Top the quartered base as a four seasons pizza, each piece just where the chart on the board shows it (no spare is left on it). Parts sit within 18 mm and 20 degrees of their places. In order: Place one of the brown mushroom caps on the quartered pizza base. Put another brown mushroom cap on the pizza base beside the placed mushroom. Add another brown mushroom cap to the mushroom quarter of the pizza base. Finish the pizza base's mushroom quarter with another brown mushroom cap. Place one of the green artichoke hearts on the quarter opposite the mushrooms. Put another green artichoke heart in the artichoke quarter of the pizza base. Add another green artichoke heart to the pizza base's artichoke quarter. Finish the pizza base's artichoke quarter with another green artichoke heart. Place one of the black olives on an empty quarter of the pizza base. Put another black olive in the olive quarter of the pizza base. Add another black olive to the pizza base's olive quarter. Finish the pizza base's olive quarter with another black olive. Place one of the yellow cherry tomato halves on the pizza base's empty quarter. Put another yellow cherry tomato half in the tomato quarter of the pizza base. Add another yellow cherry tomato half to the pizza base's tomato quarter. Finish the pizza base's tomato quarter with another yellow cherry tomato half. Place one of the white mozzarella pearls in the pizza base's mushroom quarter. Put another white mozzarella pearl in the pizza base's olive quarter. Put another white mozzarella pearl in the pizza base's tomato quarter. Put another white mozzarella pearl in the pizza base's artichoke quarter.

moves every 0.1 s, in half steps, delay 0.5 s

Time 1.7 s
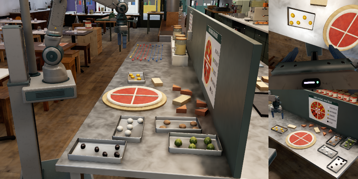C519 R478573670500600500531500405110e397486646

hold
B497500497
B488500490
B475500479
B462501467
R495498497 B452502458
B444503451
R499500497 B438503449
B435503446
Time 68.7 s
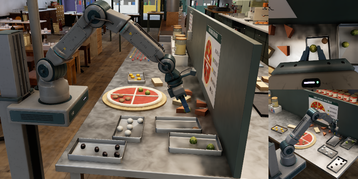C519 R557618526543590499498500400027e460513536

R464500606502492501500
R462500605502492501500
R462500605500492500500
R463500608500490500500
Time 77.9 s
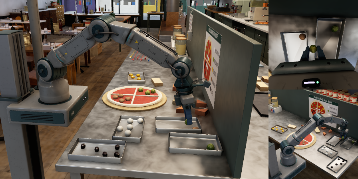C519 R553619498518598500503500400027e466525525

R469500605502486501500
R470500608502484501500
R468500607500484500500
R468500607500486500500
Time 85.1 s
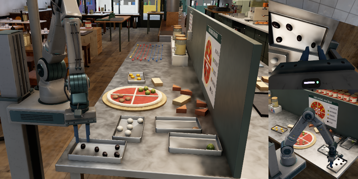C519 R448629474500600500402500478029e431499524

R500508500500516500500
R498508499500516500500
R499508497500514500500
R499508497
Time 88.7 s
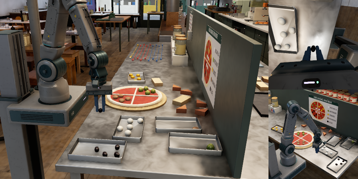C519 R461618525500600499400500493017e420487555

R509500615
R507500614
R513500613500498500500
R521500611
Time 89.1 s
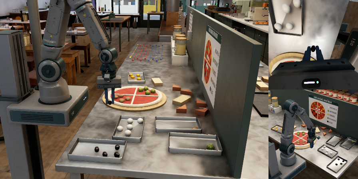C519 R469618547500600499400500491017e421487561

R525500612502498501500
R525502612
R525508612503498499500
R524518606501498498500
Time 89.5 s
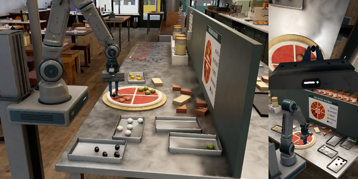C519 R472618569500600500400500490017e421487568

R520534581
R514548553500498500500
R508546524
R502534508
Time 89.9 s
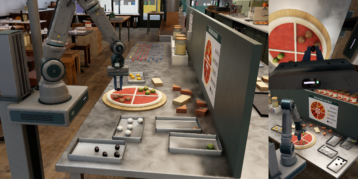C519 R477619595500600499401500489017e426489576

R500522500
R499514497
R501506498
hold
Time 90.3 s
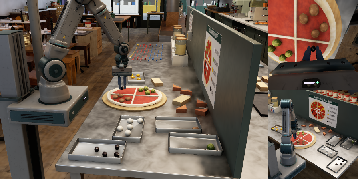C519 R480624612500600499401500488017e435495587

hold
R501502498500500500505
hold
hold
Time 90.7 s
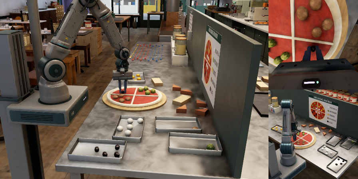C519 R481631614500600499401500487017e439498590

hold
R498490499
R500472500
R499450487
R499434463
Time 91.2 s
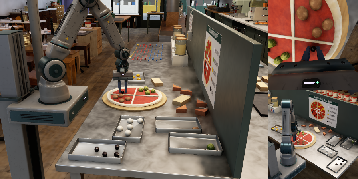C519 R481631614500600500401500487022e439498590

R499438434
R500458411502498501500
R501480396500496500507
R499492391
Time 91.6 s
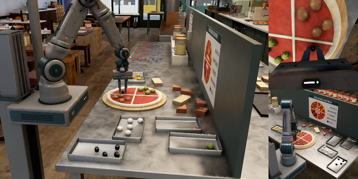C519 R481629614500600499401500487022e437497589

R499496391
R501500392500498500500
R501502392
R499504391
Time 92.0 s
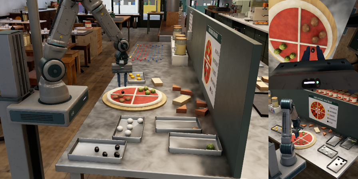C519 R481617602500600500401500487022e428490579

R499504391499498502500
R499504391
R501504392498498499500
R501504392498498499500
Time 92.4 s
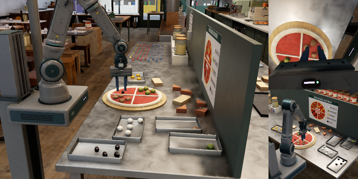C519 R481616579501600500401501485029e425488570

R499504391
R499504391499498502500
R499504391
R501504392498498499500e521512451
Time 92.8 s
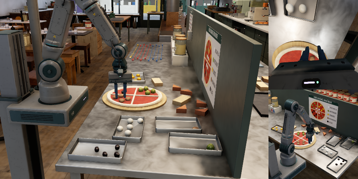C519 R481616558500600501401500484029e426488563

R501504392e518514449
R499502391498498499500
R501502392
R501500392500498500500
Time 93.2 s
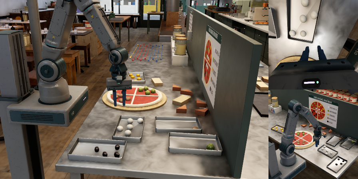C519 R481617532500600500402500482029e430490556

R499504391500498500500
R499508391500498500500
R501518396498498499500
R501534406
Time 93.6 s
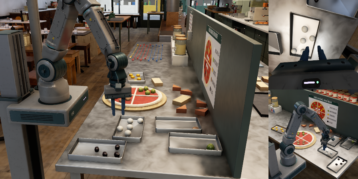C519 R481618512500600500402500481029e434493546

R500544432
R501544467
R501532491
R500514500499498502500
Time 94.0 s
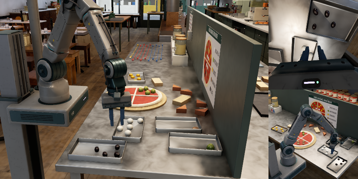C519 R481619486500600501402500479029e439499534

hold
hold
hold
R500502500500506500500
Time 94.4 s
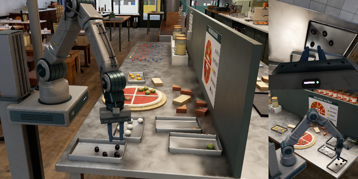C519 R481626472500600501402500479029e444506523

R502506501500516500500
R502510501500522500500
R503510499500524500500
R501508498498520499500
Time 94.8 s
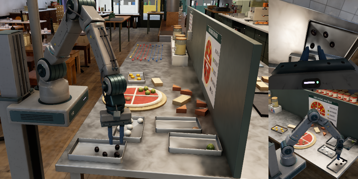C519 R481629472500600500402500478029e445507523

R500508500
R499510502
R500510500
R500510500
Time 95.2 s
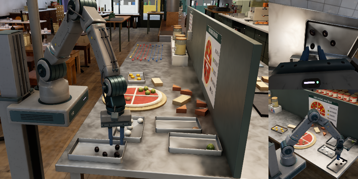C519 R481631472499600500401500489029e446508523

R500510500
R500508500
hold
hold
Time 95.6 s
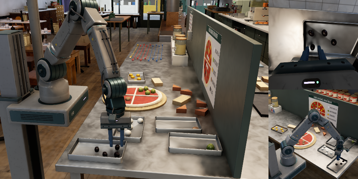C519 R481633472500600499400500496029e448509523

R500500500501500498486
hold
hold
hold
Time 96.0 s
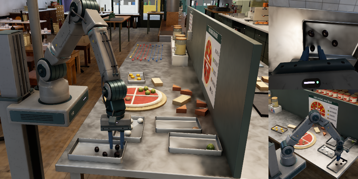C519 R481634472500600499400500496029e448510522

R502500501499500502497
hold
R500500500
hold
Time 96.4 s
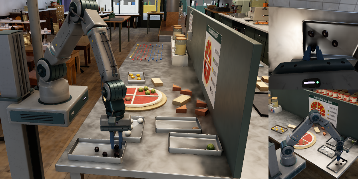C519 R481635472501600500400501496017e448510522

hold
R500480500
R501456506
R501436527
R502430554
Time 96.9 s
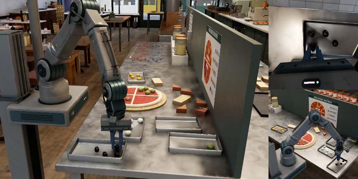C519 R481635472500600499400500496017e448510522

R505446581502498501500
R508468602503496499500
R508488609
R507494611500498500500
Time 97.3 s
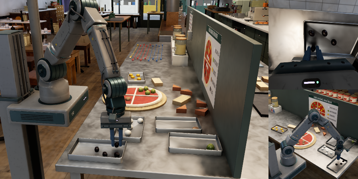C519 R481630472500600499400500496017e447508524

R508498612500496500500
R507500614
R507502614502498501500
R508500612502498501500
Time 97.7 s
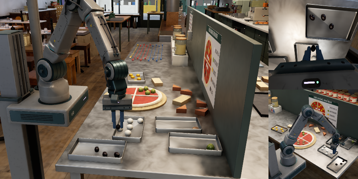C519 R482620485500600500400500495017e441499536

R509500610500496500500
R508500612
R507500614502498501500
R508500612502498501500
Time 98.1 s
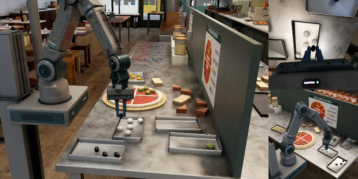C519 R484618511501600500400501493017e436494548

R508500612500496500500
R507500611
R507500611502498501500
R508500612502498501500
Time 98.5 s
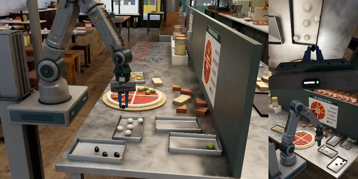C519 R485618532500600499400500491017e433491558

R508500612503496499500
R508500612501496498500
R508500612
R508500612500498500500
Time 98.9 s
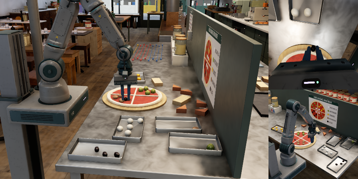C519 R487618559500600499401500489017e432491566

R508500612502496501500
R508502612
R509510610500498500500
R508518605500498500500
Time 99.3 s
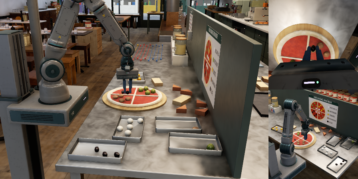C519 R489618580500600500401500487017e433491574

R505534581
R503546548501498498500
R503546521
R501534506
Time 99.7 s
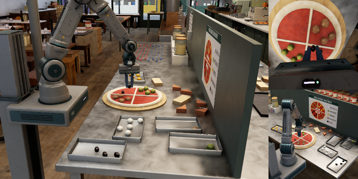C519 R491619607500600500401500485017e435494584

R500522500
R499512497
hold
hold
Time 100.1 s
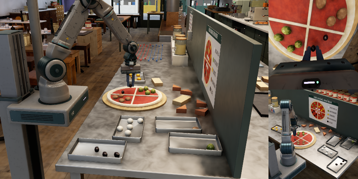C519 R492625624500600499401500483017e441501595

R500502500
R500502500500500500505
hold
hold
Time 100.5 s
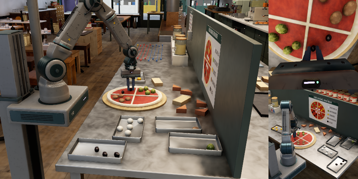C519 R492631625501600500401500483017e443503597

hold
R498494499
R500478500
R500458493
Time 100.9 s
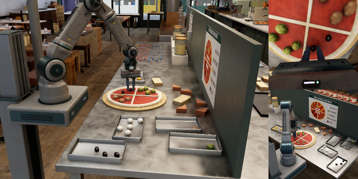C519 R492631625501600500401501483022e443503597

R494438469
R487434441500498500500
R483450415
R481472400501498503507
R480490392499498502500
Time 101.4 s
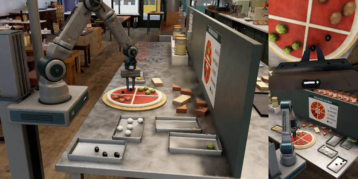C519 R492629625500600500401500483022e442502597

R479496389500496500500
R479500389
R479502389499498502500
R481504390497498501500
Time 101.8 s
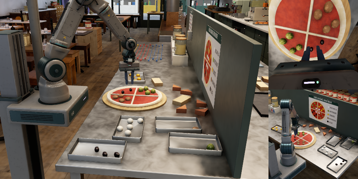C519 R490617614501600500402501482022e434495587

R479502389498496499500
R479502389
R479504389500498500500
R480504392499498502500
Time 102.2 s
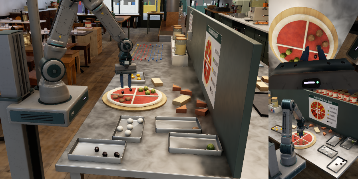C519 R486616591500600501402501480029e429490576

R481504390499498502500
R479504389
R479506389498498499500
R481504390498496499500
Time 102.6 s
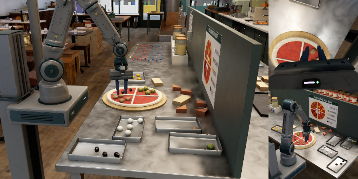C519 R481616567501600500402501478029e425488568

R479504389
R479502389499498502500
R481502390499496502500
R481502390
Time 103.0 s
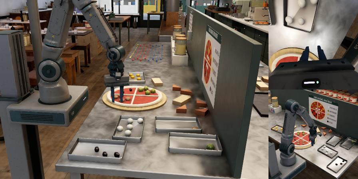C519 R477617544500600500403500477029e425488561

R479502389498498499500
R479502389498498499500e509516444
R478502390
R479504389500498500500
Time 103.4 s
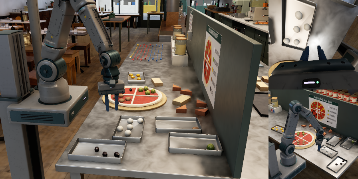C519 R472618520500600500403500475029e428490553

R481512393500496500500
R483528401
R484542417497498501500
R491546450
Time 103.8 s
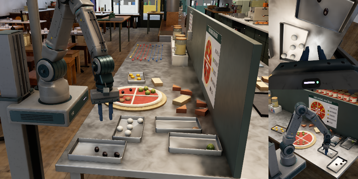C519 R468618497500600500404500472029e431493542

R496540481
R499522497
hold
hold
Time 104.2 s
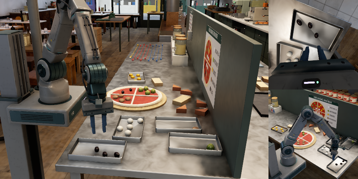C519 R464621474500600501404500470029e435499528

hold
R500500500500502500500
R500504500500508500500
R500508500500514500500
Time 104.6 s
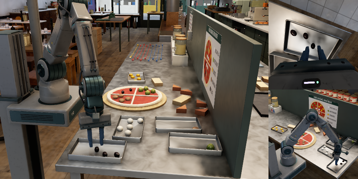C519 R462630467500600500405500470029e438504521

R500508500500518500500
R500508500500516500500
R500510500500510500500
R500510500
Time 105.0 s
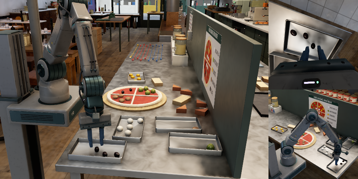C519 R462629468500600500404500471029e438504521

R500510500
R500510500
R500510500
R500508500
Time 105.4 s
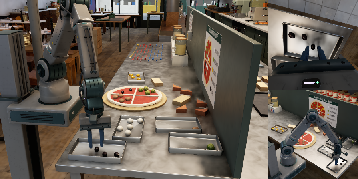C519 R462631468500600500402500481029e440505521

hold
hold
R500500500500500500485
hold
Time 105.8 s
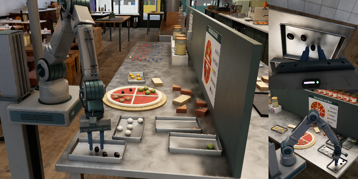C519 R462633468500600500401500483029e441506520

hold
hold
hold
hold
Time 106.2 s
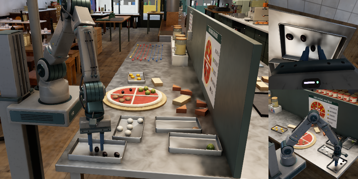C519 R462634468500600500401500483029e441507519

R500480500
R499458504500498500500
R500438522500488500500
R501434544500478500500
R504448561500468500500
R506470569500464500500
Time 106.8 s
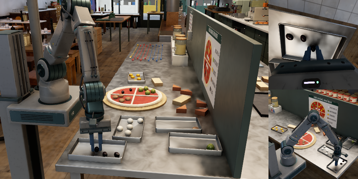C519 R462634468500600500401500483016e441507519

R506486572502462501500
R506492572502462501500
R506496572500462500500
R506498572500460500500
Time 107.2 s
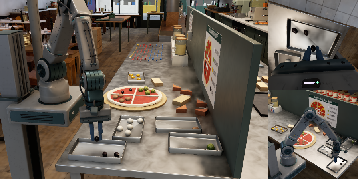C519 R462623472500600500403500475016e436500527

R505500574500460500500
R504500573500462500500
R505500571500462500500
R506500572502462501500
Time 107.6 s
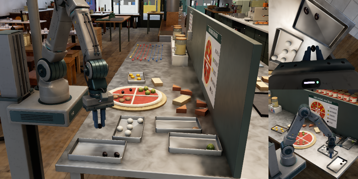C519 R464619487500600500414500450016e430494536

R506500572502462501500
R506500572500462500500
R505500571500462500500
R505500571500462500500
